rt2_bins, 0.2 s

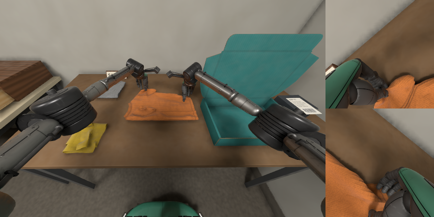R 687 -134 19, -14 0 -99, 97 -18 -13, 44, tips 15 17 125, 21 76 125, 4 76 125, -12 77 121, -27 79 109. L 764 114 31, 0 0 -100, -100 0 0, 0, tips 18 -40 126, 23 -53 126, 9 -51 127, -13 -47 122, -28 -49 109. Base. Head 0 35. Camera 164 0 451, 70 0 -71, 0 -100 0

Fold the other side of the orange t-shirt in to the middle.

0 129 127 128 128 129 124 138 128 128 128 128 128 128 128 128 128 128 128 128 128 128 128 128 128 128 128 128 128 255 128 128 128 128 128 128 128 128 128 128 128 128 128 128 128 128 128 128 128 128
